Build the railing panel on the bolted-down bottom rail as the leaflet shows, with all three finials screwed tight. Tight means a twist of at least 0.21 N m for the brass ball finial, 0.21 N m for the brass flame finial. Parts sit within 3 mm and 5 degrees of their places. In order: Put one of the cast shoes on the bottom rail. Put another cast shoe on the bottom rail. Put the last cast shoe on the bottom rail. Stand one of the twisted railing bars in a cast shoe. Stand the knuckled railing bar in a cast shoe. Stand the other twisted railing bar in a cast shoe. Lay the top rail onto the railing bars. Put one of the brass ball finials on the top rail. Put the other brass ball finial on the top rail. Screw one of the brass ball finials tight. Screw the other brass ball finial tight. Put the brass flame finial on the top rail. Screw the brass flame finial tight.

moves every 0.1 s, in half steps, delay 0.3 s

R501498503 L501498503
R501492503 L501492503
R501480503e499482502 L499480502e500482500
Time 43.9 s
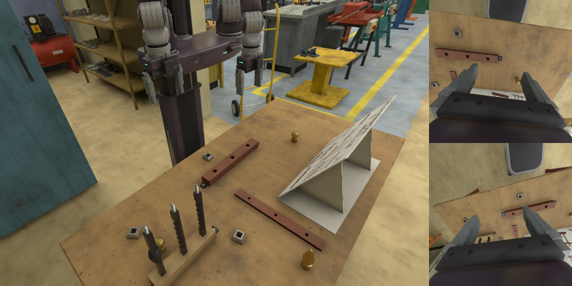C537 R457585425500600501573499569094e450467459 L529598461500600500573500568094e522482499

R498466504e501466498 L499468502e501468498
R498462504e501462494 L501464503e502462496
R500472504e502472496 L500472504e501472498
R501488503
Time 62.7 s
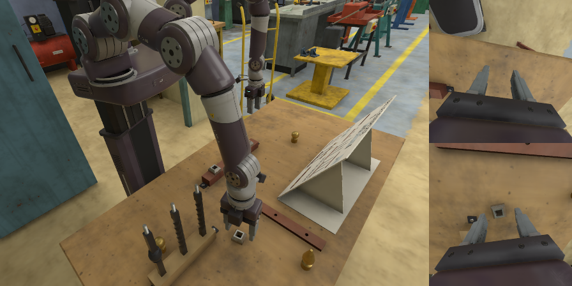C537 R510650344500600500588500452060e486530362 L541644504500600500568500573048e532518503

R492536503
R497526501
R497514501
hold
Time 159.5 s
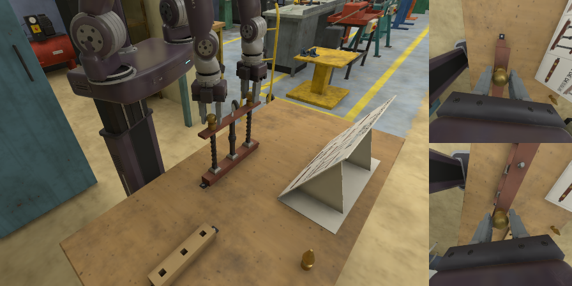C537 R492599406500600500600500501038e474474407 L527599443500600500582500443038e505478461

R497498501499392502500 L498498499500390500500
R497498501500392500500 L498498499500392500500
R497500501498392499500 L497500501500392500500
R497500501498398499500 L499498502500398500500
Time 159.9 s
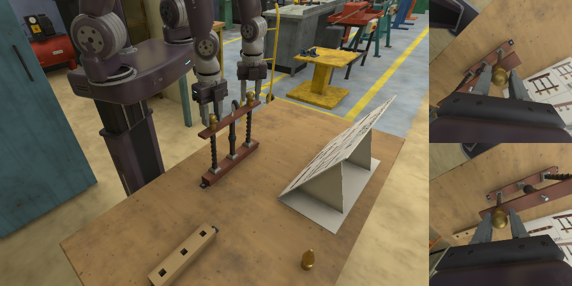C537 R492600407500600500566500575038e474475407 L528599443500600500597500522038e505478461

R497498501500436500500 L500498500500438500500
R500498500500478500500 L498498499500478500500
hold
R497498501500500500462 L497498501500502500462
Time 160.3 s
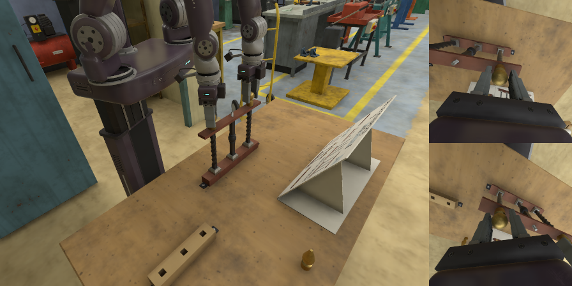C537 R492600407500600500504500600038e474474407 L528599443500600500562500579038e505478461

R497498501
hold
hold
hold
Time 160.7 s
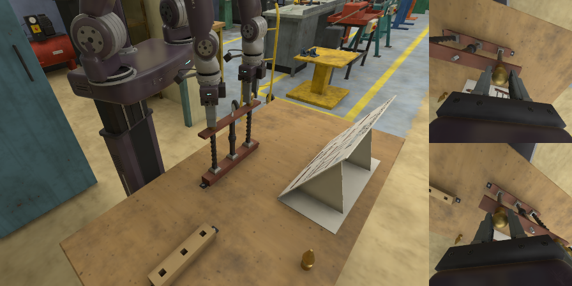C537 R492600407500600500502500600031e474474407 L528599443500600500561500579038e505478461

hold
R497500501500508500500 L499500502500506500500
R497500501500542500500 L499500502500540500500
R497500501500576500500 L497500501500576500500
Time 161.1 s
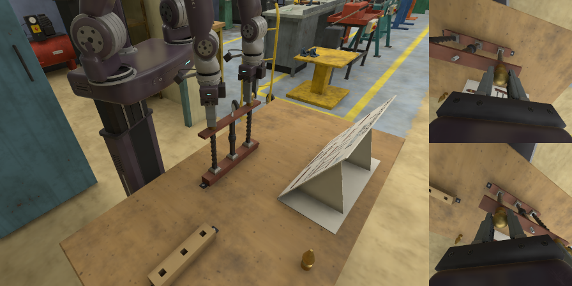C537 R492600406500600500502500600031e474474407 L528599443500600500561500579031e505478461

R499500502500592500500 L497500501500592500500
R499500502500594500500 L497500501500596500500
R497500501503594499500 L497500501500596500500
R497500501503594499500 L499500502500594500500
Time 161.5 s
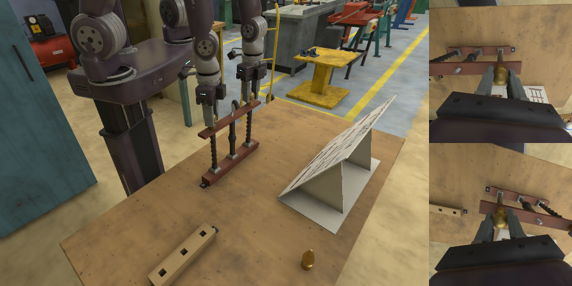C537 R492600406500600500549500587031e474474407 L528599443500600500591500542031e505478461

R499500502503596499500 L499500502500596500500
R498500504501596498500e496502500 L499500502500596500500e506498496
R498500504501594498500 L499500502500596500500
R499500502503594499500 L497500501500594500500
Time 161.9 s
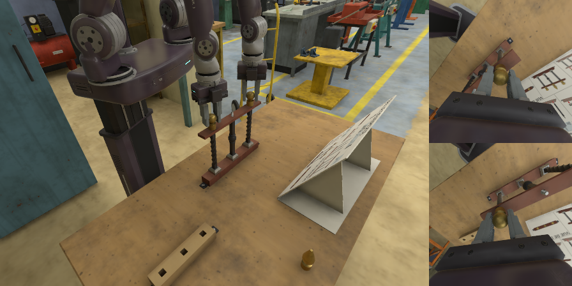C537 R492600406500600500594500533031e475474407 L528599443500600500596500470031e505478461

R501500503503596499500 L497500501500594500500
R501500503501592498500 L499500502500592500500
R498500504501576498500 L499500502500580500500
R500500504501558498500 L499500502500560500500
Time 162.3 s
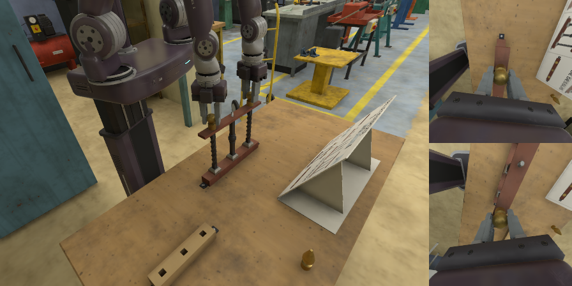C537 R492600406500600500592500462031e474475407 L528599443500600500552500414031e505478460

R500500504500534500500 L499500502499532502500
L501500503499512502500
hold
hold
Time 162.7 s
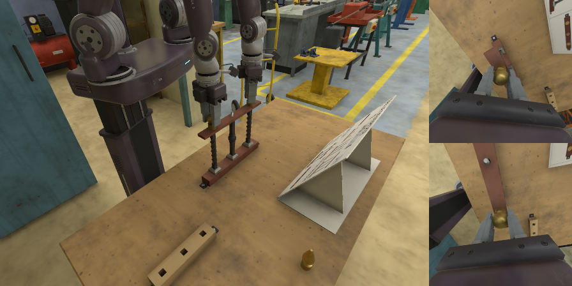C537 R491600406500600500567500426031e474475407 L527599443500600500510500400031e505478461

R500500504500520500500 L501500503500520500500
R500500504500538500500 L501500503500538500500
R500500504501528498500 L501500503500528500500
hold
